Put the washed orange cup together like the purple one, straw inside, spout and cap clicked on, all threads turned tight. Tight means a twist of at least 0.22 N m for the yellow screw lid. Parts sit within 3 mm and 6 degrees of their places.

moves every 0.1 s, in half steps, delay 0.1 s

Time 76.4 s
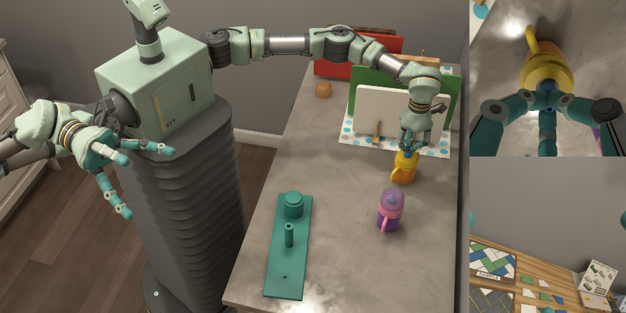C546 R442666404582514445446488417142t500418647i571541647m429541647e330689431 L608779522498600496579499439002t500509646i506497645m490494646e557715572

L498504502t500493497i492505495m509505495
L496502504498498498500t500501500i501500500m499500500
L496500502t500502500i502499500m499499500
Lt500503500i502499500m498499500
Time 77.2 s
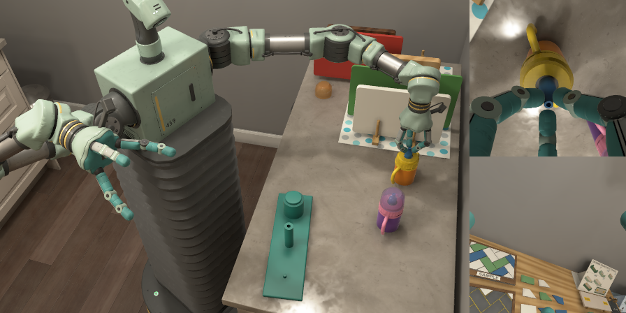C546 R442666404582514445446488417142t500418647i571541647m429541647e330688431 L609778522499600495580498439015t500515646i512493645m485491646e557715573

L486400522499504490500t500518500i517490501m485491500
L478382541496504482500t500524500i522488501m479488500
L470374558495504474500t500521500i519489500m482490500
L460376579496504466500t500513500
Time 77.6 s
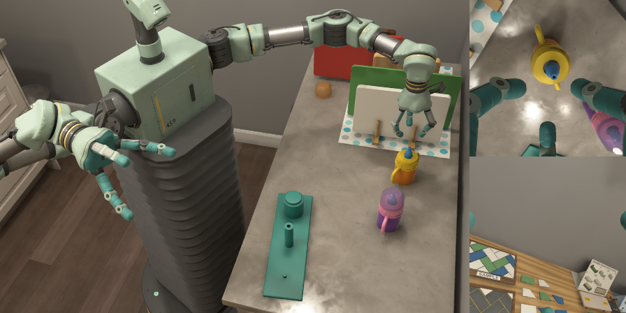C546 R442666403582514445446488417142t500418647i571541647m429541647e330689431 L607760526506600493578491438058t500538646i531482647m468481647e557707581

L452386594498504462500i506496500
L445402609500504460500
L440418619502504462500
L435436626508502465500
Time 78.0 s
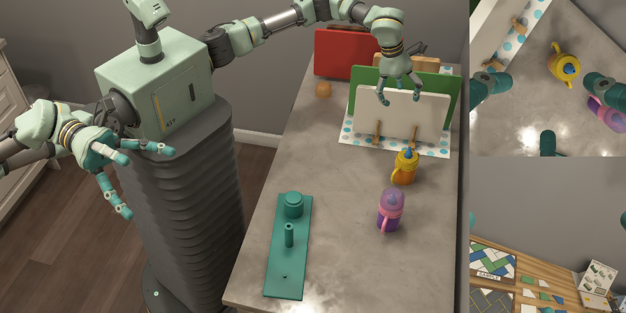C546 R442666404582514445446488417142t500418647i571541647m429541647e330689431 L599741543529595491572472436076t500546646i540477647m460477646e551700606

L434452632511502471500
L432468636516502480500
L434480638517502490500
L434496638520502498500
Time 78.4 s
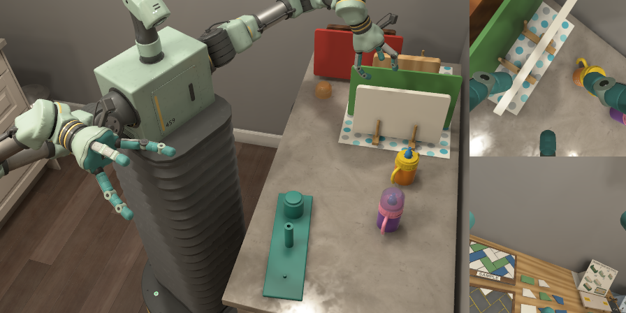C546 R442666404582514445446488417142t500418647i571541647m429541647e330688431 L588732567545589497566464434076t500546646i540477647m460477646e539704628

L434508638521502504500
L434524638521502506500
L436536636519500508500e410536576
L438550631519500510500e392512580
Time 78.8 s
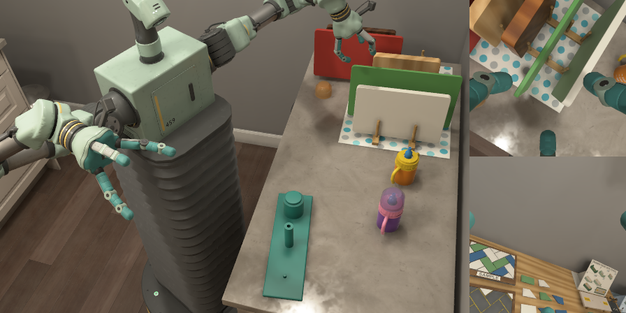C546 R442666404582514445446488417142t500418647i571541647m429541647e330688431 L577735591545589506565472429076t500546646i540477647m460477646e526714642

L439560627519500512500e383494575
L443574621519502512500e375482570
L448586612517502512500e383484555
L452602600513502511500
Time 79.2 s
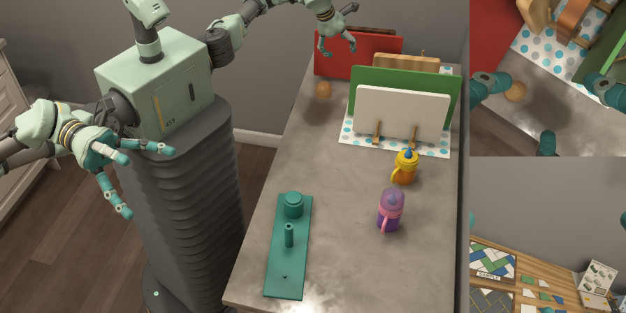C546 R442666404582514445446488417142t500418647i571541647m429541647e330688431 L567747614539591517566485426076t500546646i540477647m460477646e506715656

L457614589509502511500
L464626574505502510500
L471632564503504508500e439546511
L477634547501504506500e454536507
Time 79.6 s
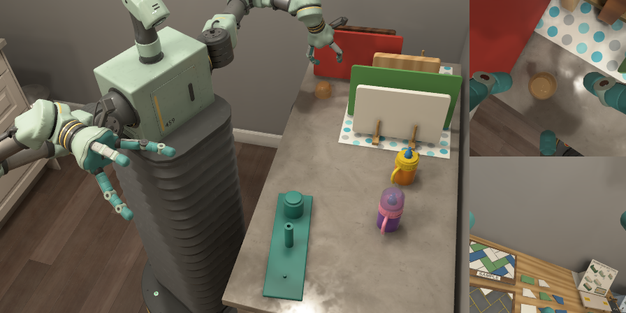C546 R442666404582514445446488417142t500418647i571541647m429541647e330688431 L560768630533592521566494425076t500546646i540477647m460477646e488717663

L481628532500504504500
L488602521
L491574513500502502500
L497540506
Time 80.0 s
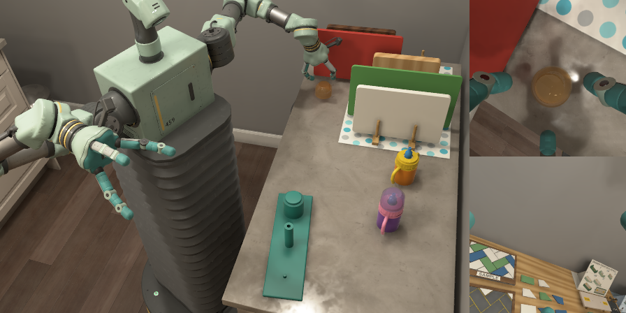C546 R442666404582514445446488417142t500418647i571541647m429541647e330688431 L557789636531593521564496424076t500546646i540477647m460477646e482723663

hold
hold
hold
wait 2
L500504502495502507500
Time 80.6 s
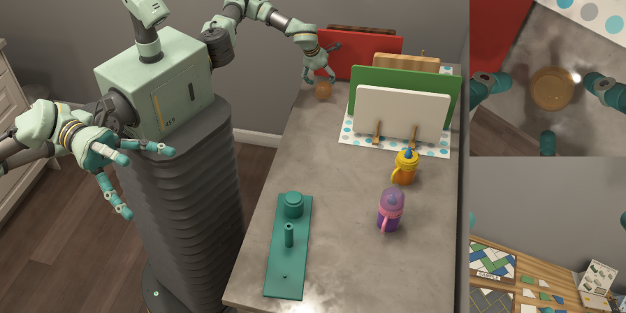C546 R442666404582514445446488417142t500418647i571541647m429541647e330688431 L557793636531593521564496423076t500546646i540477647m460477646e482725663

L502510504490502515500e514506497
L505520508481500528500
L507526509476500535500
L507532511474500537500
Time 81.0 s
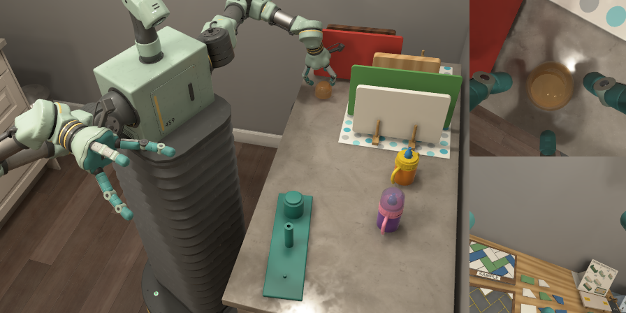C546 R442666404582514445446488417142t500418647i571541647m429541647e330688431 L557796637520597514564498423076t500546646i540477647m460477646e484725663

L509534509477502533500
L505538506484500524500
L502540504489500513500e525518489
L498540502e511522493
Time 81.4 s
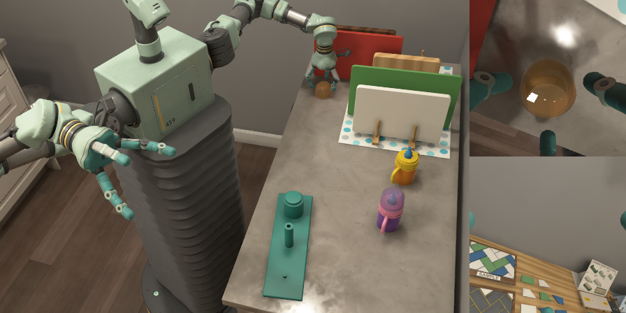C546 R442666404582514445446488417142t500418647i571541647m429541647e330688431 L558803637501600501564500423076t500546646i540477647m460477646e493725660

L496536500t500496500i496502500m504502500e504520496
L496524500t500495500i496503500e502510498
Lt500495500i496503500m504502500e504506498
Lt500495500i496503500m504502500
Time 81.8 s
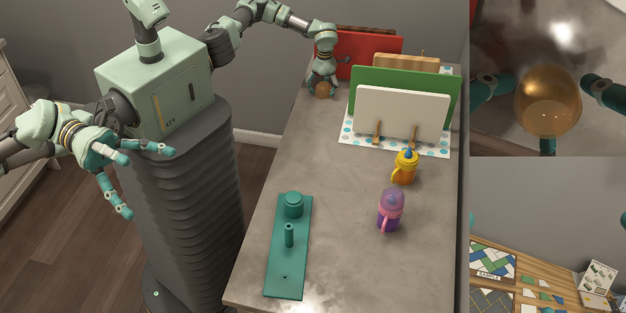C546 R442666404582514445446488417142t500418647i571541647m429541647e330688431 L558809638500600500564500423069t500542646i537479647m463479646e494728659

Lt500495500i495503500m504502500
Lt500496500i495503500m504502500
Lt500496500i499501500m504502500
L498496500500500500500i495503499
Lt500491498i487507496m512507497
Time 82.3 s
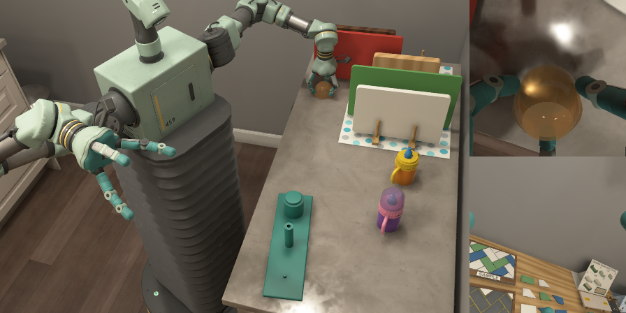C546 R442666404582514445446488417142t500418647i571541647m429541647e330688431 L558809637500600500564500423061t500538647i533481647m466480647e495728659

Lt500485495i479512492m519512493
Lt500483495i478513492m521512492
Lt500484495i479512492
hold
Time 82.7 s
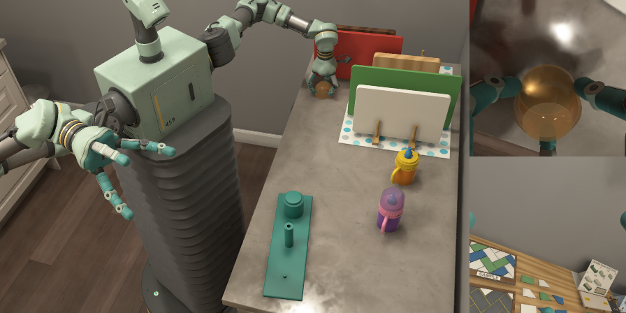C546 R442666404582514445446488417142t500418647i571541647m429541647e330688431 L558809637500600500564500423057t500536646i531482646m468482646e495728659

hold
L498472500
L498444498502500498500
L499408492503500494500e487468509
L502382486507500491500e485464510
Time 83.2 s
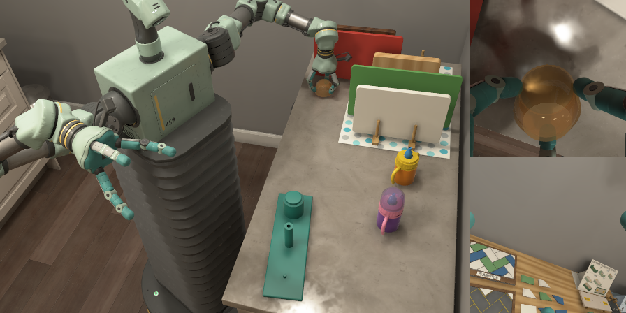C546 R442666404582514445446488417142t500418647i571541647m429541647e330688431 L558805637500600500564500423056t500536646i531482646m468482646e494726660

L507360473510500485500e487456509
L510350465512500479500e493450507
L515350452515500472500e500452504
L518352442515500468500e516462496
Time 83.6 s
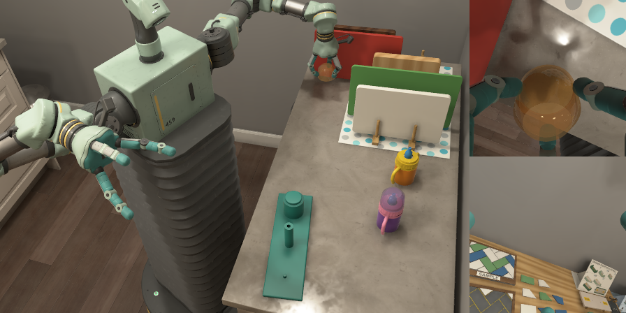C546 R442666404582514445446488417142t500418647i571541647m429541647e330688431 L560782633509599505564498423056t500536646i531482646m468482646e492719661

L524358427512500466500e535466490
Re500500500 L531366416510500467500e552468482
L538378403505502469500e573474472
L541388395499502472500
